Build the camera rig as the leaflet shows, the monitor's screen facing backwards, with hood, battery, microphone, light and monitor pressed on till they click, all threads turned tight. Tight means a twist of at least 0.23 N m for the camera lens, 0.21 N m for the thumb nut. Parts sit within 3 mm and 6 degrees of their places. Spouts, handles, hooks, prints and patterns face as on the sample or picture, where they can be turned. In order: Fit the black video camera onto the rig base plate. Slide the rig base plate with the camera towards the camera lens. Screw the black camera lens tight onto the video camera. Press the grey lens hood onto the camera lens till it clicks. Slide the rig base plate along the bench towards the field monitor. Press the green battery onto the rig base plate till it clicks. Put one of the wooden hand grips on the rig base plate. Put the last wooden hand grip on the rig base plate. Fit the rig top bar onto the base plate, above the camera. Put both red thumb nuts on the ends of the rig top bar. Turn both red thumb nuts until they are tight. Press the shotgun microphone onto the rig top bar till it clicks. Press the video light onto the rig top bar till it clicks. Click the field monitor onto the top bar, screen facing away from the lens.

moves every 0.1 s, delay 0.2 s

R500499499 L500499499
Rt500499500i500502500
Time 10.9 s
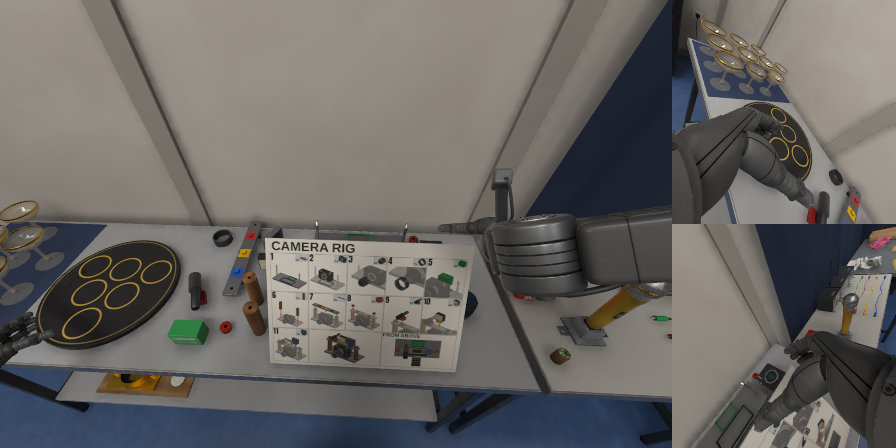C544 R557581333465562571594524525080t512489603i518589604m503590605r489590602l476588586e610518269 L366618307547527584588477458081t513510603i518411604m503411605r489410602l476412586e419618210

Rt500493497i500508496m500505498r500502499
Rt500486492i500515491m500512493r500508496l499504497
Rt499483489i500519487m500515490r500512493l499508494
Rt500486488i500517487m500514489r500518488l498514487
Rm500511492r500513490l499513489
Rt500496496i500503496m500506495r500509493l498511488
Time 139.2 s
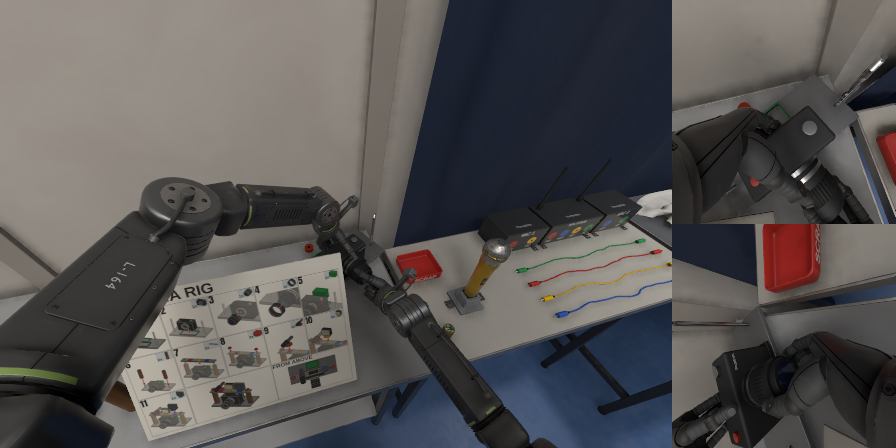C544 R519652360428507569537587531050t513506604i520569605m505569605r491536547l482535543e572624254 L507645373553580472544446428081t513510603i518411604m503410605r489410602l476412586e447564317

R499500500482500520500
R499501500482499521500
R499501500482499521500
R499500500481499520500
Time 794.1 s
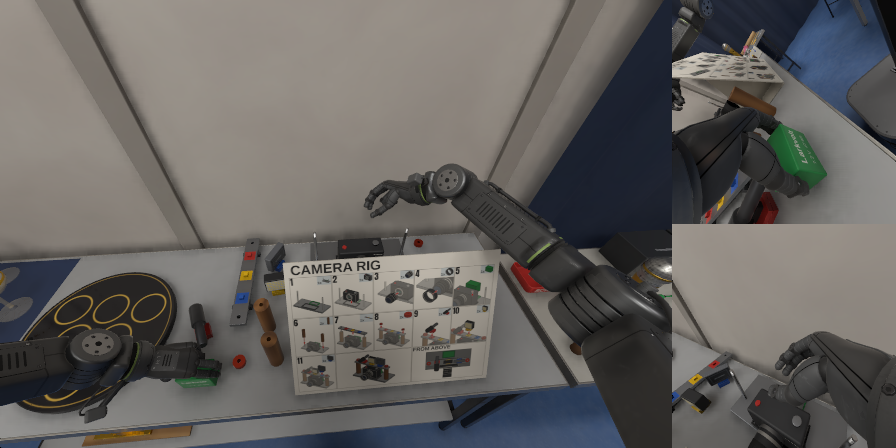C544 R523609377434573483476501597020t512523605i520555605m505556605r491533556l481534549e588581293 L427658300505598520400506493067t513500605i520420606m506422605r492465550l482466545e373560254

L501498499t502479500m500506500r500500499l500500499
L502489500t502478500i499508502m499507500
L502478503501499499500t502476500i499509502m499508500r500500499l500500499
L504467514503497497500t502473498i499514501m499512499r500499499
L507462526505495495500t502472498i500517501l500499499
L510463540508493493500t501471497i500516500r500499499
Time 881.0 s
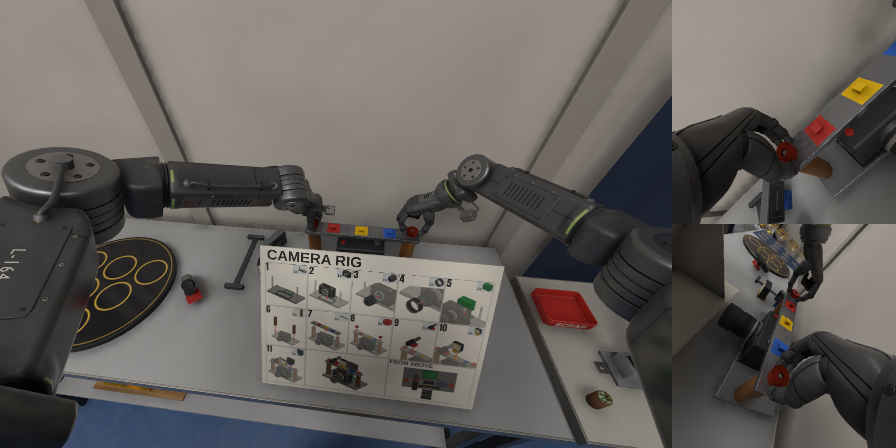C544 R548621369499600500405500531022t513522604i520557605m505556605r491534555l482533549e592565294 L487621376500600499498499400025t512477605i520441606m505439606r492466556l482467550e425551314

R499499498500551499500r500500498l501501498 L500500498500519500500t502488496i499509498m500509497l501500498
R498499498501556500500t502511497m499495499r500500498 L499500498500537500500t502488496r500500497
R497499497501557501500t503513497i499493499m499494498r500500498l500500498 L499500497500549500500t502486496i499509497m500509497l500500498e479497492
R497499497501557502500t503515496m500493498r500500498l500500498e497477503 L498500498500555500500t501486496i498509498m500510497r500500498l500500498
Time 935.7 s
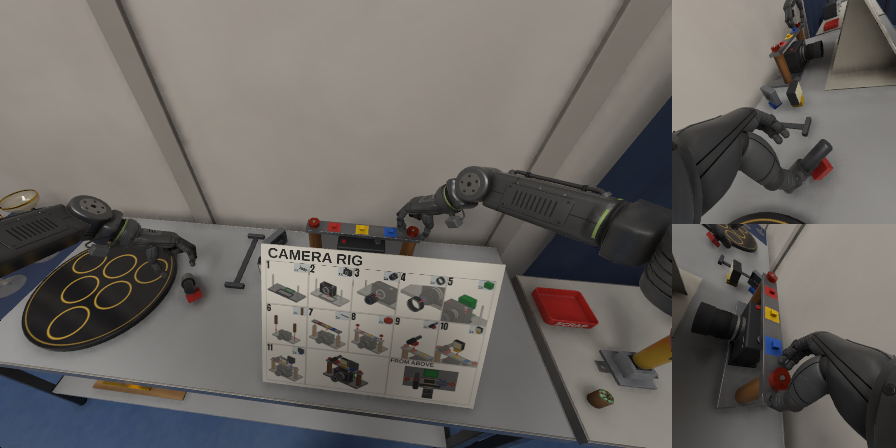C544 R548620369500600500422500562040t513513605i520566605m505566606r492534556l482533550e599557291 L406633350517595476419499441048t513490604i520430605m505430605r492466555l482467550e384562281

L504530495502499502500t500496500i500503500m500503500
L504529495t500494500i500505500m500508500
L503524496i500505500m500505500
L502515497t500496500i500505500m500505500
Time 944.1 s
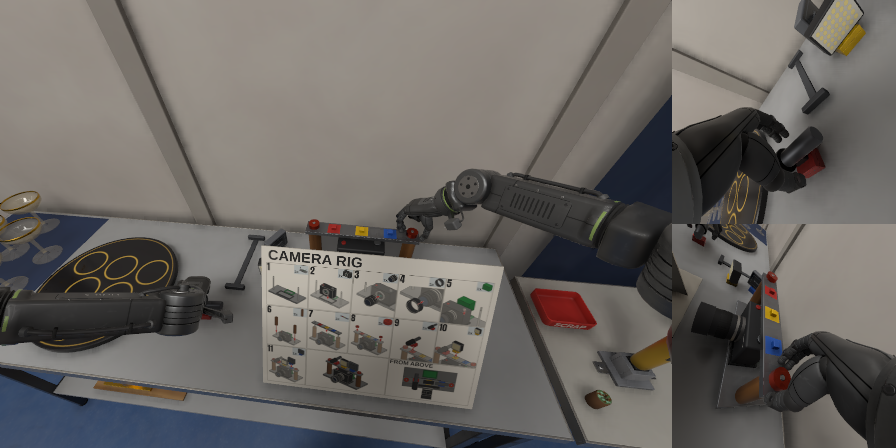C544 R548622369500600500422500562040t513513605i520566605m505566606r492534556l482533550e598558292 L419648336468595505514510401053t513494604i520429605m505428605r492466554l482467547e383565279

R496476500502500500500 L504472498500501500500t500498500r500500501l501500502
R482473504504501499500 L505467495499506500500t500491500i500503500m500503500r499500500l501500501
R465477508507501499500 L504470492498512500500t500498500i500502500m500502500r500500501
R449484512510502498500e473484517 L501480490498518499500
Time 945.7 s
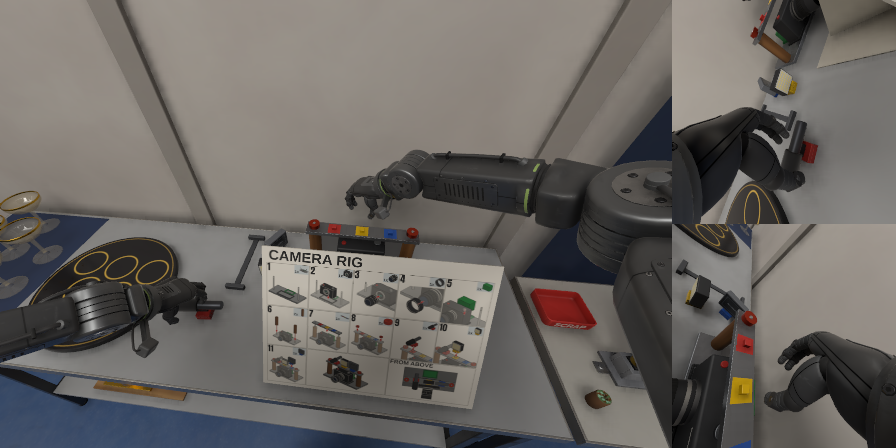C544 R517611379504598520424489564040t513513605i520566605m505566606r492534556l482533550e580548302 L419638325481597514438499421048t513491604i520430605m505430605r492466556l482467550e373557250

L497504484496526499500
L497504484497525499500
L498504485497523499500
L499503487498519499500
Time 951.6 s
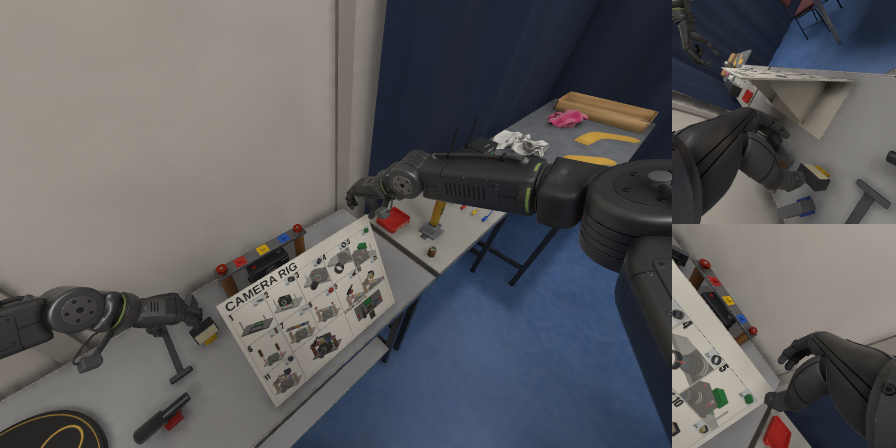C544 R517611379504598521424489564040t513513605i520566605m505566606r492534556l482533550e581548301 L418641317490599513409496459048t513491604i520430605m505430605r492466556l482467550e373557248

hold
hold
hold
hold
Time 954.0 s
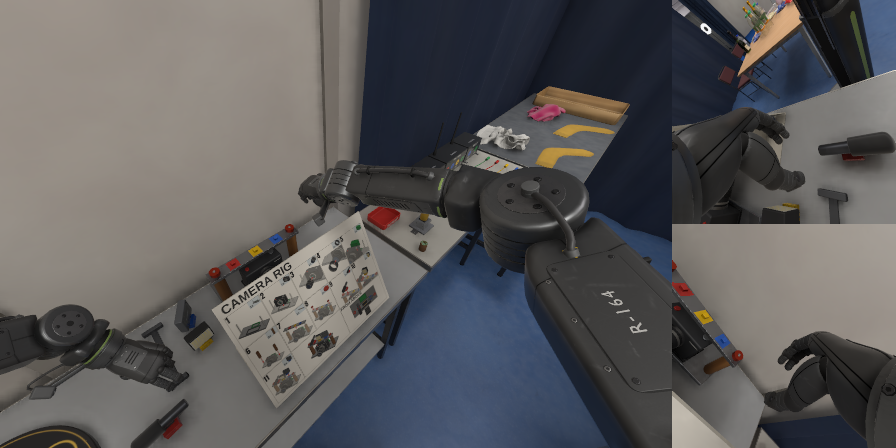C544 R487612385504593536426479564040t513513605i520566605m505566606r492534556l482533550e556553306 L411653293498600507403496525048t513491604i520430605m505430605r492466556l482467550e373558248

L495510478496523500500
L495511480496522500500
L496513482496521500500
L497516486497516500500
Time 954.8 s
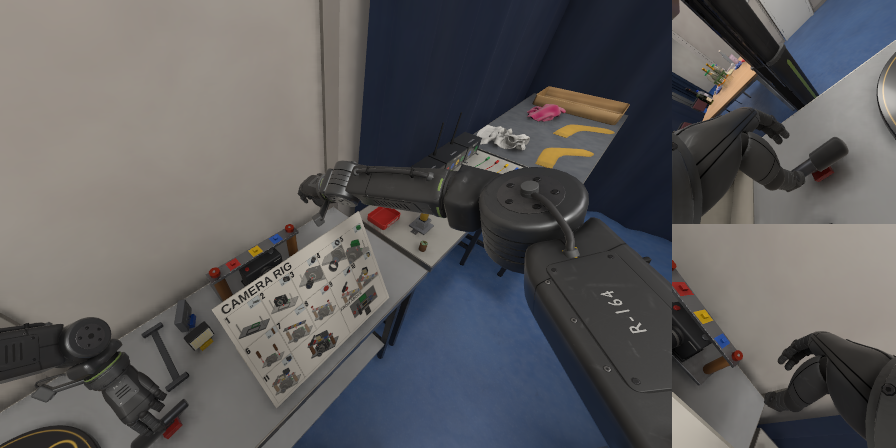C544 R487612385504593536426479563040t513513605i520566605m505566606r492534556l482533550e556553306 L408662281500600500423500563048t513491604i520430605m505430605r492466556l482467550e374561257

hold
hold
hold
L500509499
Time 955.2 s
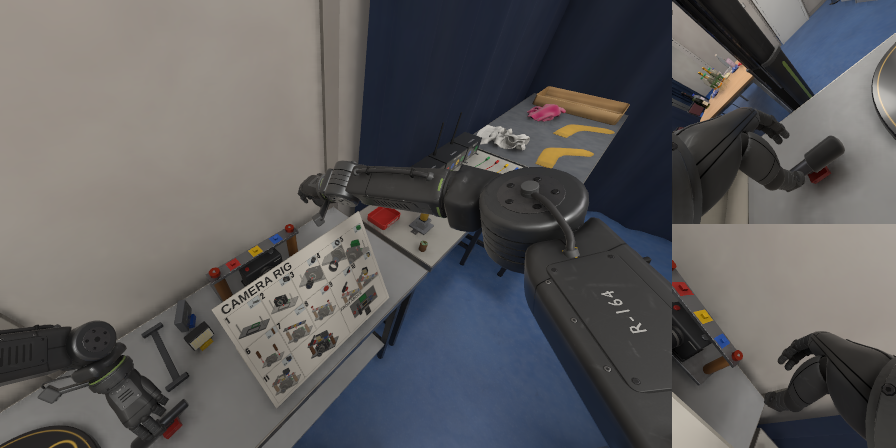C544 R487612385504593536426479563040t513513605i520566605m505566606r492534556l482533550e556553306 L408664281500600500424500565048t513491604i520430605m505430605r492466556l482467550e375561258

L499518499500501500500
L499527499
L499531499t500497500i500502500m500503500
L500529498t500492500i500508500m500508500
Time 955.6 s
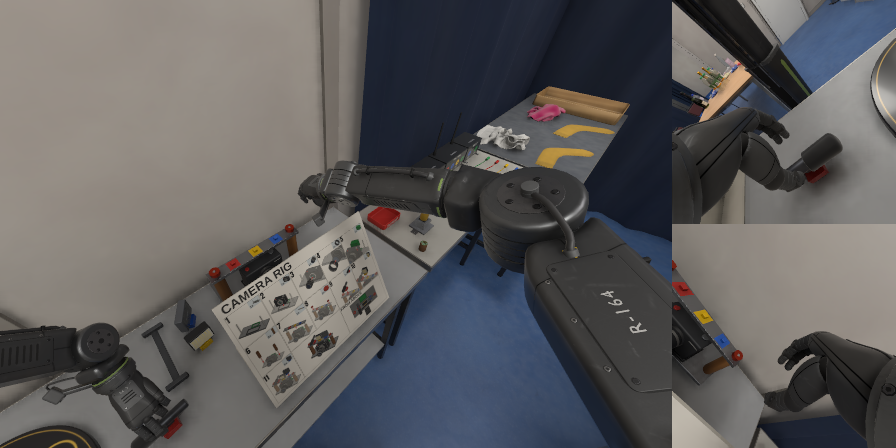C544 R487612385504593536426479563040t513513605i520566605m505566606r492534556l482533550e556553306 L408668281500600500424500565048t513491604i520430605m505430605r492466556l482467550e376563261

L501524498t500497500i500501500m500501500
L501515498t501490499i500505499m500504499r500500498l500500499
Lt500498500i500504500m500504500r500500499l500501500
Lt500497500
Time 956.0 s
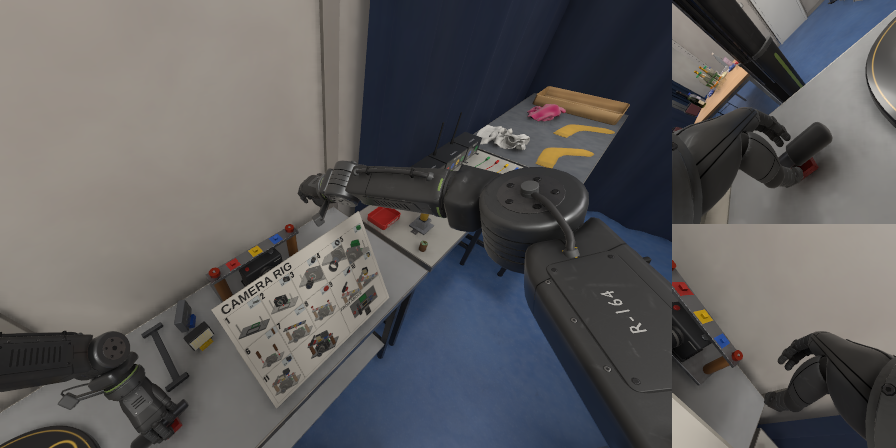C544 R487612385504593536426479563040t513513605i520566605m505566606r492534556l482533550e556553306 L408677281500600499424500565038t513485604i520435605m505434605r492466556l482467550e378568266

Lt499498500i500504500m500504500r500500501l500500501
Lt500497500i500505500m500505500
Lt500497500i500505500m500505500
Lt500501500i501500500m500505500
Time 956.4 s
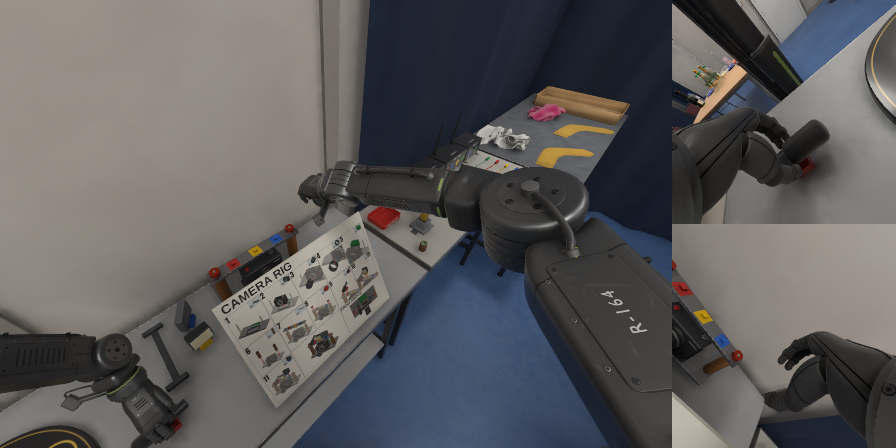C544 R487612385504593536426479563040t513513605i520566605m505566606r492534556l482533550e556553306 L408677281500600500424500565029t513482604i520440605m505441605r492466555l482467550e378568267

Lm500505500
Lt500501500i500499499m500505500
Lm500505500
Lt501492499i499505499m500502499r500500499l500500499
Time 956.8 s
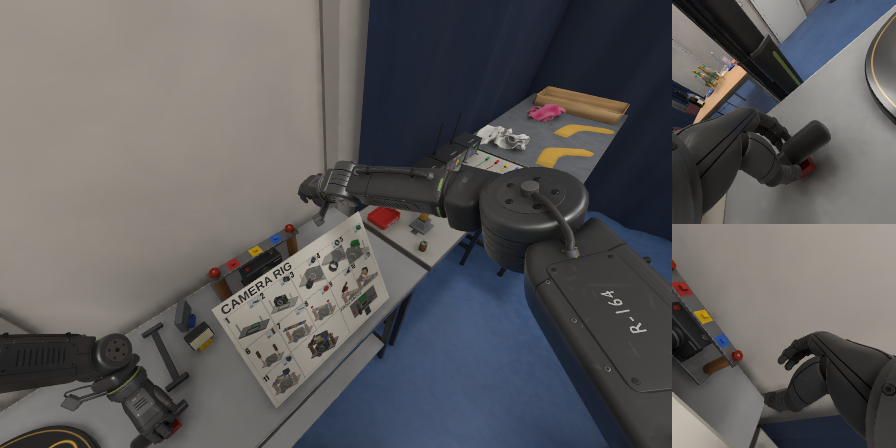C544 R487612385504593536426479563040t513513605i520566605m505566606r492534556l482533550e556553306 L408677281500600500424500565028t512483604i520440605m505446605r492466556l482467550e378568267

Lt501485497i499508499m500504497r500500497l500500498
Lt501489498i499506499m500502498l501500498
Lt501491498i499506499m500503499l501500498
Lt501489498i499508499m500504499r500500498l501500498
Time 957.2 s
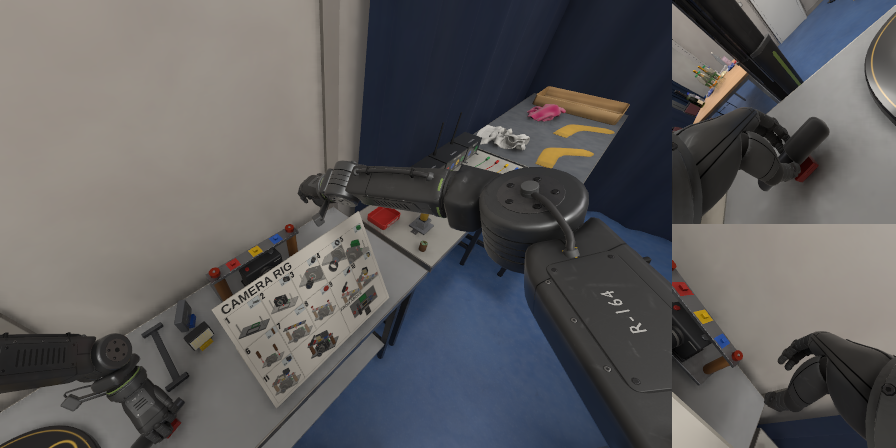C544 R487612385504593536426479563040t513513605i520566605m505566606r492534556l482533550e556553306 L408677281500600500424500565021t512479604i520442605m505449604r492466553l482467549e378568267

Lt501487497i499509498m500505498r500500498
Lr500500498l500500498
Lt502484495i499511497m499507497r500500498l500500498
Lr500500498
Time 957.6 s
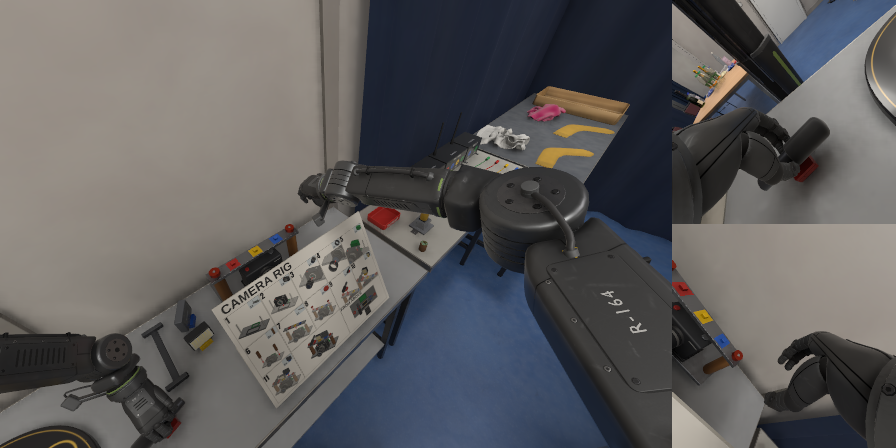C544 R487612385504593536426479563040t513513605i520566605m505566606r492534556l482533550e556553306 L408677281500600500424500565020t512478604i520443605m505450604r492466551l483467546e378568267

Lt502484496r500500498l500500498
L501497499
L501487500
L502476502500498500500m500506498r500499499l500499499
L504470510500492500500
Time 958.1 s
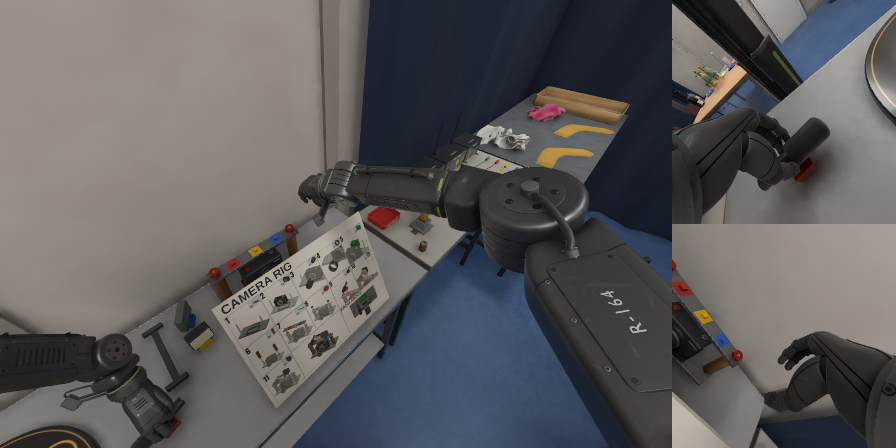C544 R487612385504593536426479563040t513513605i520566605m505566606r492534556l482533550e556553306 L408677281500600500424500565019t512479604i520443605m505450604r492466549l482467544e378568266

L506469519500485500500
L509470532500480500500t503481494i499511497m500507497r499499499l500499499
L512471542500477500500t503478493i499512497m500508497
L514470551500476500500t503477492i498513496m500509496
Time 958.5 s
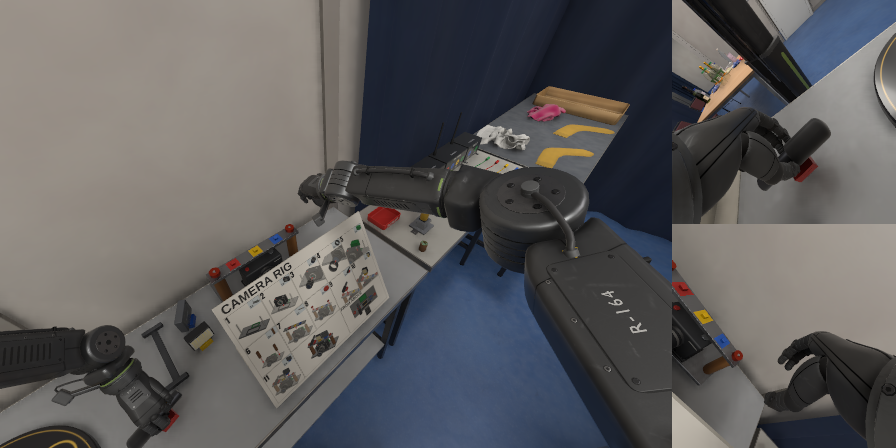C544 R487612385504593536426479563040t513513605i520566605m505566606r492534556l482533550e556553306 L409668285500600500418500558019t512479604i520443605m505450604r492466548l482466543e376564262

L515469555500475500500r500499499
L516468558500475500500
L516467559500475500500
L516467560501475500500
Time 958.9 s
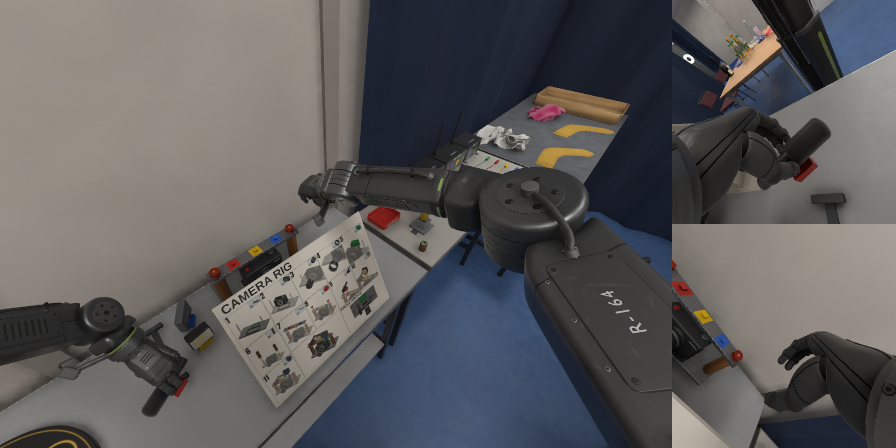C544 R487613385504593536426479563040t513513605i520566605m505566606r492534556l482533550e556553306 L413658303500600499405500531019t512478604i519443605m506450605r491464547l482465542e376562263

L516467560501475500500
L517467560501475500500
L517468561500475499500
L517469560500475499500e511496526
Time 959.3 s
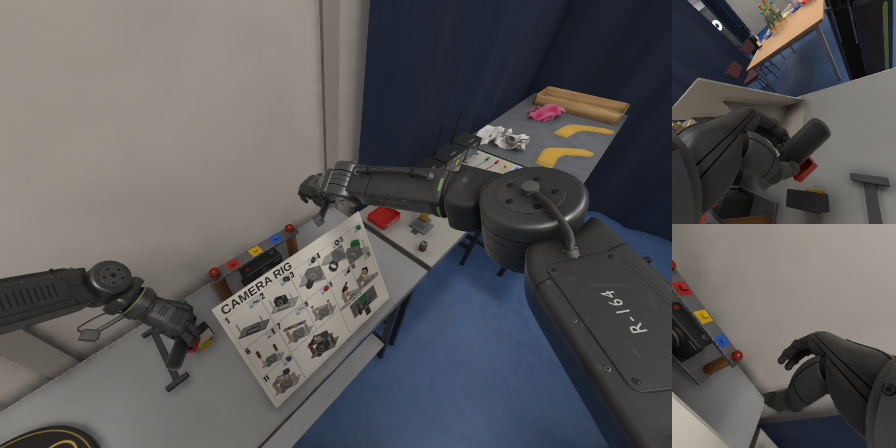C544 R487612385504593536426479563040t513513605i520566605m505566606r492534556l482533550e556553306 L418648323500600499400500504019t512478604i519443605m506450605r492464547l482465542e378562268

L516470560500475500500e513495528
L516472561501475500500e515494530
L515475561501475500500e518496533
L515480560501476500500e521498535
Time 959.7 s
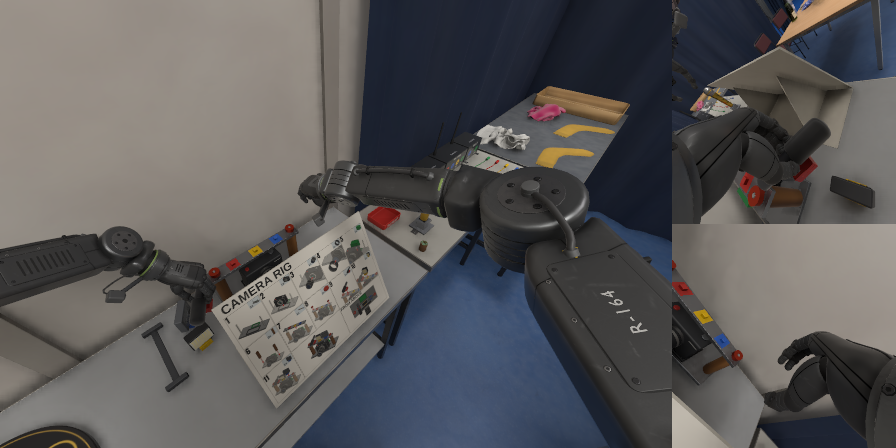C544 R487612385504593536426479563040t513513605i520566605m505566606r492534556l482533550e556553306 L423640340500600499402500480019t512478604i519443605m506450605r492464547l482465542e382561277

L514485558501476500500e523500535
L512494551501479500500e524501533
L511503543501482499500
L507512529501487500500
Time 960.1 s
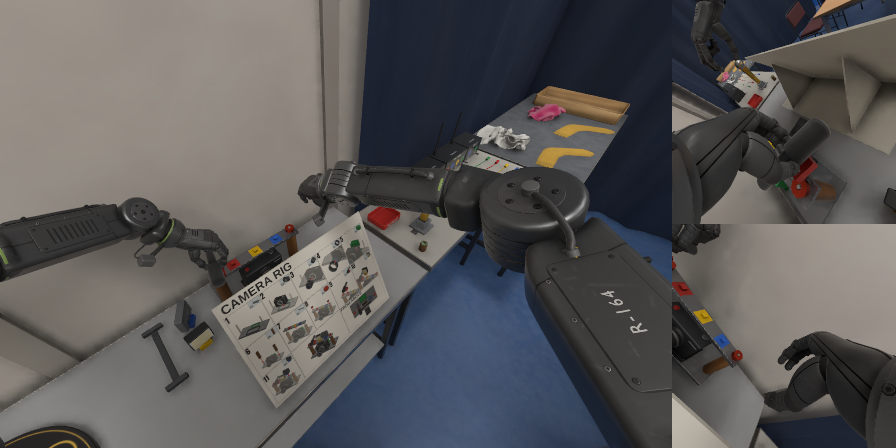C544 R487613385504593536426479563040t513513605i520566605m505566606r492534556l482533550e556553306 L427634359501600499411500455019t512478604i519443605m506450605r492464547l482465542e388560287

L505517516
L502515507
L502510502
Lt503481494i499512497m499507497
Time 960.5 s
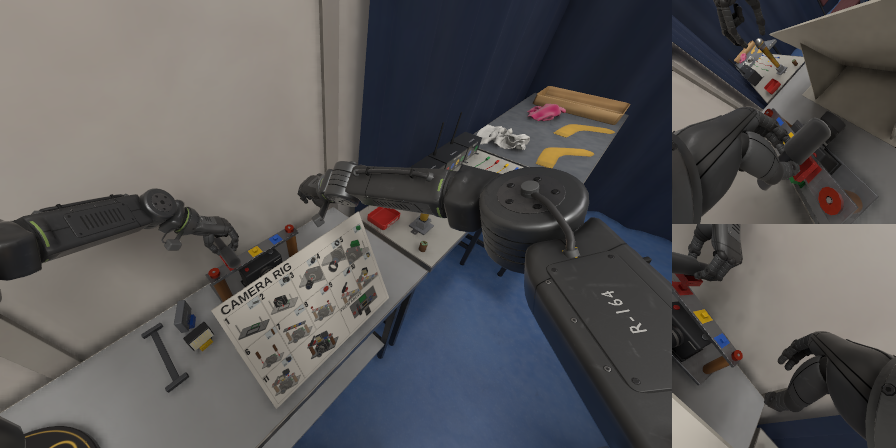C544 R487613385504593536426479563040t513513605i520566605m505566606r492534556l482533550e555553306 L429638368502600499417501444019t512478604i519443605m506450605r492464547l482465542e393563292

Lt503485496i499510497m499506498
L501500498
hold
Lt502484495
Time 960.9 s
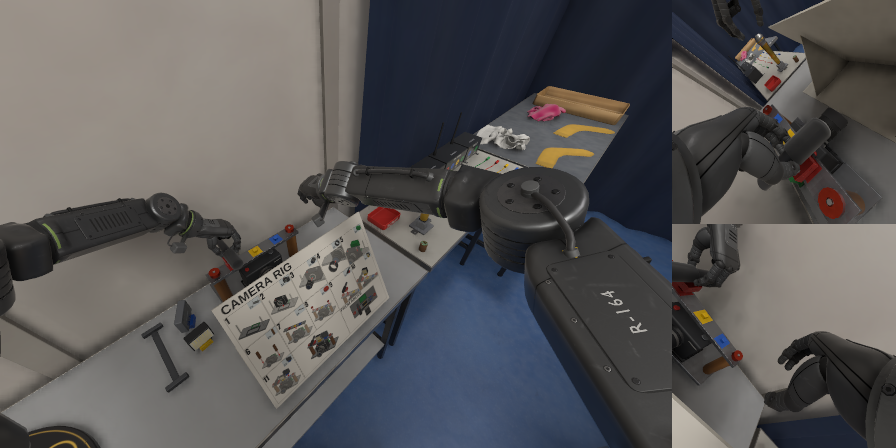C544 R487613385504593536426479563040t513513605i520566605m505566606r492534556l482533550e556553306 L429640369501600499418501443019t513478604i520443605m505450605r492464547l482465542e394564293

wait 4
L502498498
hold
hold
hold
L501500499499500501500
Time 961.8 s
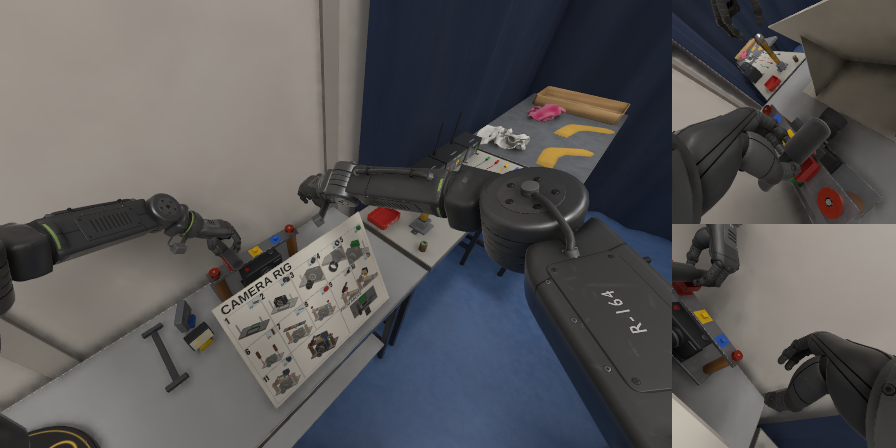C544 R487613385504593536426479563040t513513605i520566605m505566606r492534556l482533550e556553306 L429640369501600499418501443019t513479604i519443605m505451605r492464547l482465542e393564293

L501503500
L501505500
L501506499
L501505499500500501500
L501505498
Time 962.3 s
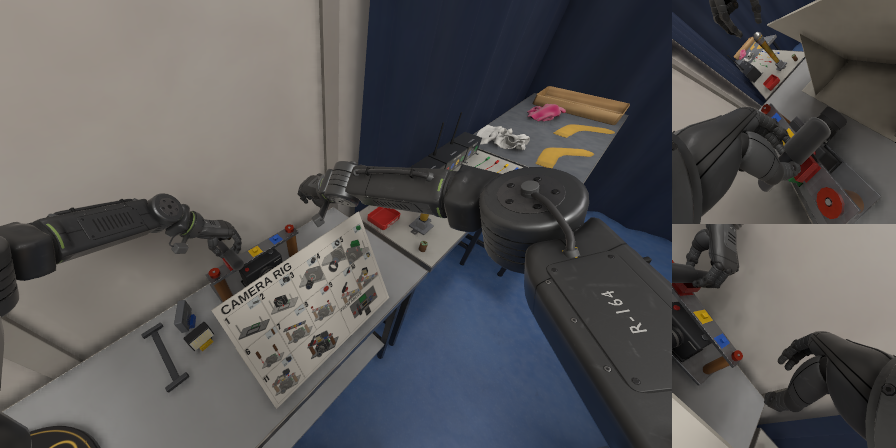C544 R487613385504593536426479563040t513513605i520566605m505566606r492534556l482533550e556553306 L429641369501600498418500443019t513479604i519443605m505451605r492464547l482465542e394564293

L501504498
Lt501482495
Lt501480494i499512497m500506497
Lt502478493i499513496m500507496
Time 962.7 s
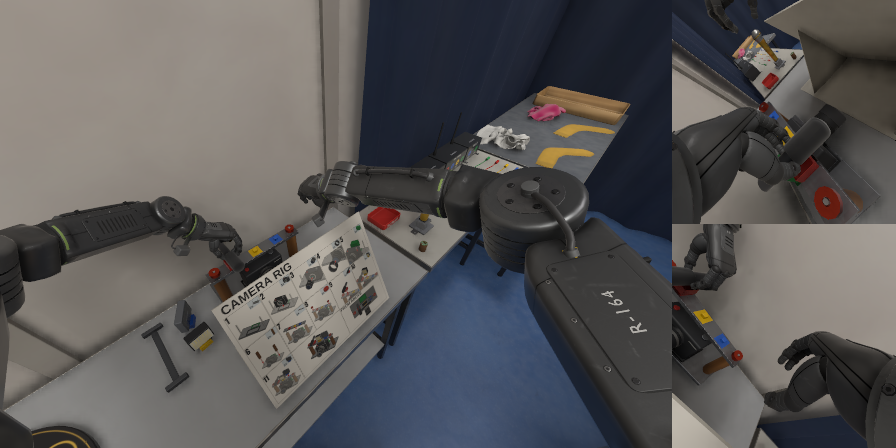C544 R487613385504593536426479563040t513513605i520566605m505566606r492534556l482533550e556553306 L429643369500600498418499443019t513479604i519443605m505451605r492464547l482465542e395565294

Lt503477492m500508496
Lm499508496
hold
hold
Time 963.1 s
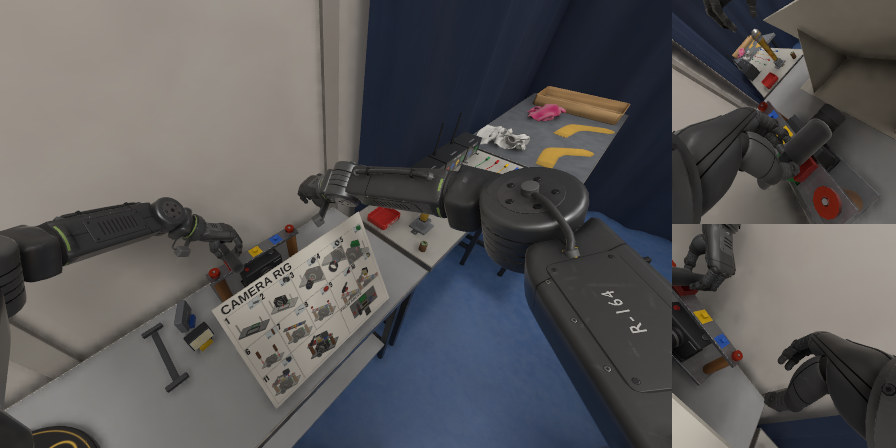C544 R487613385504593536426479563040t513513605i520566605m505566606r492534556l482533550e556553306 L429644369500600498418499443019t512478604i520444605m505451605r492464547l482465542e395565294

hold
L501499499500497500500
L501501498500494500500t505464483i497520492m500515492r500500501l500500501
L501503498500494500500t509451467i496529486m499523486
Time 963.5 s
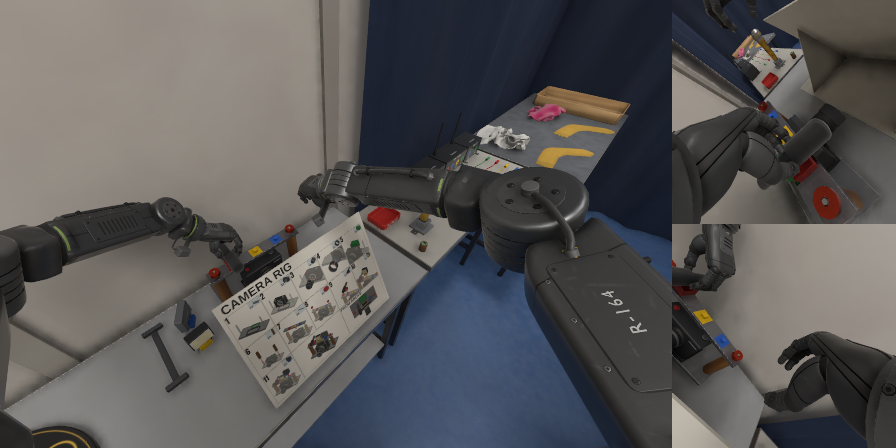C544 R487613385504593536426479563040t513513605i520566605m505566606r492534556l482533550e556553306 L429644369500600498418499443019t512478604i520444605m505451605r492464547l482465542e395565294

L501505498t509451465i495529485m498523485
L501507498t510450464i495531485m496525484
L501510498i495531484r500499499
L501512498
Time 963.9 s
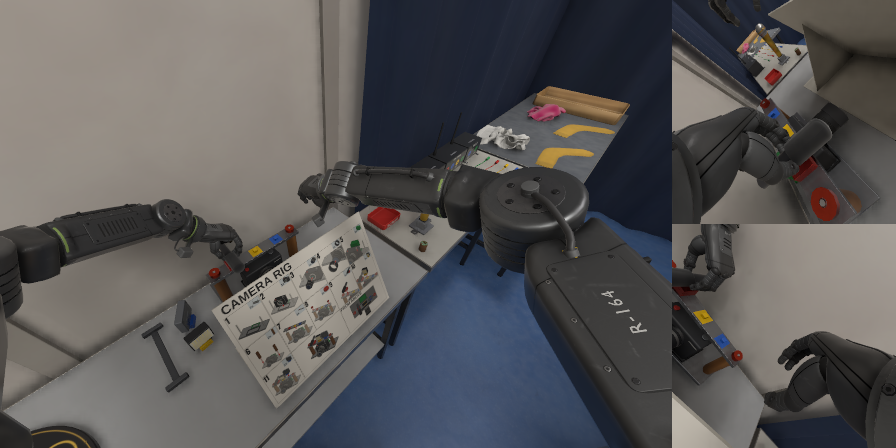C544 R487613385504593536426479563040t513513605i520566605m505566606r492534556l482533550e555553306 L429644370500600499421499439017t511477604i521444605m505451604r492464548l481465543e395565294

L500513498
L500513498t510450463i495529485m498525483l500500499
hold
hold
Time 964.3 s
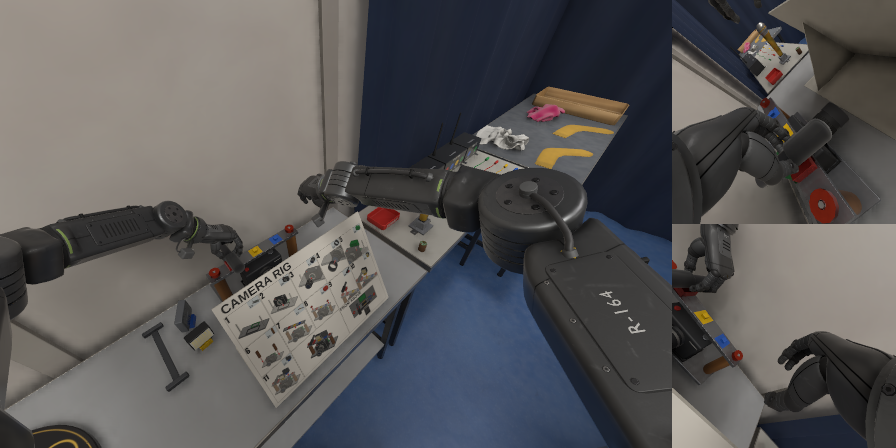C544 R487613385504593536426478563040t513513605i520566605m505566606r492534556l482533550e555553307 L429645371500600499421500438016t511477604i521445605m505452604r492463547l481465543e395567295

hold
hold
L501505498
L501499498
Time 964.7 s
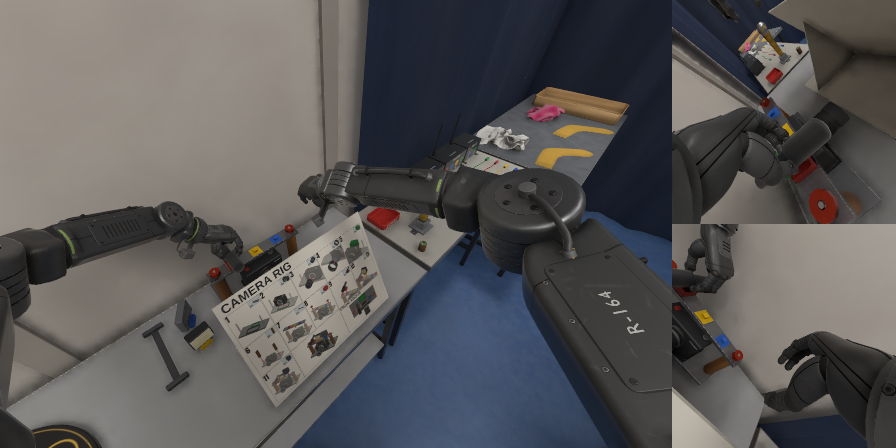C544 R487613386504593536426478563040t513513605i520566605m505566606r492534556l482533550e554553307 L429645371500600499422500438016t511478604i520446604m505453603r492463547l481465542e395567295

L501496498
L501494498
hold
hold
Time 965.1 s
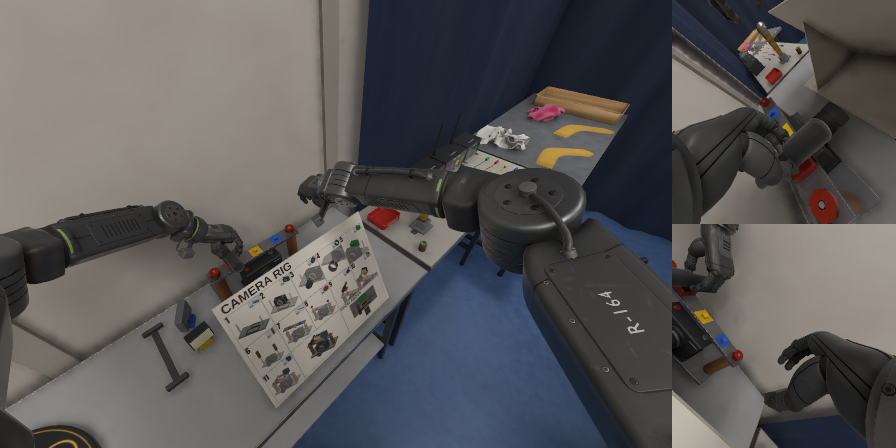C544 R487613385504593536426479563040t513513605i520566605m505566606r492534556l482533550e555553306 L429645370500600498421499438016t511478604i520446604m505452603r492463547l481465542e395566294

hold
hold
L501497498
L501499498t507457476i497522491m498519489
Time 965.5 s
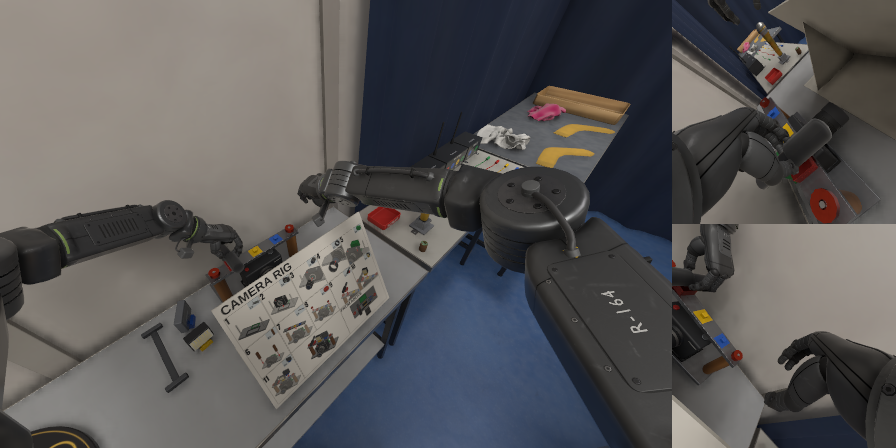C544 R487613385504593536426479563040t513513605i520566605m505566606r492534556l482533550e556553305 L429645369500600498421499438017t511478604i520446604m505452603r492463547l481465542e395565293

Lt502483496i499508498m499507497
Lt500501500i501500500m499500500
Lt501501500i502499500m500499500
Lt501501500i501498500m501498500
Lt501501499i500498499
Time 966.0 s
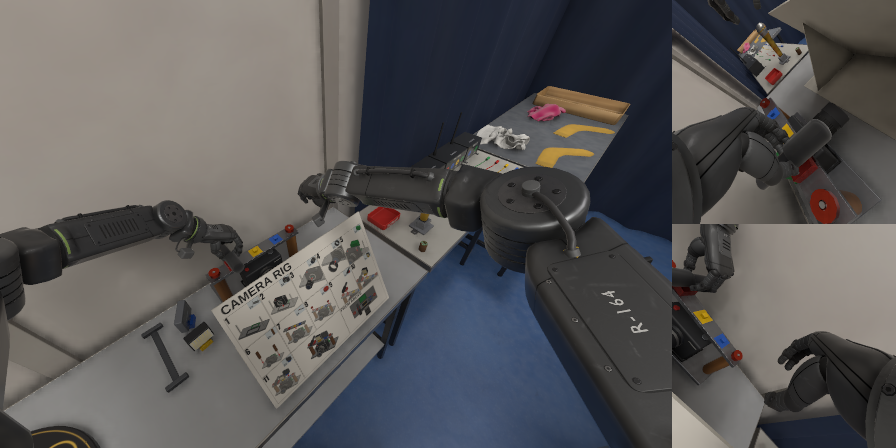C544 R487613385504593536426479563040t513513605i520566605m505566606r492534556l482533550e555553306 L429645370500600498421499439020t510481604i519445605m505451604r492463547l481465542e395566293

Lt501505499i500494500m500493500r500501501l500500501
L502499498500501500500t502509499i500488500m500485500l501502502
Lt501507501m500486501r500501504l500501503
Lt501503501i500495501r500503505l501501505
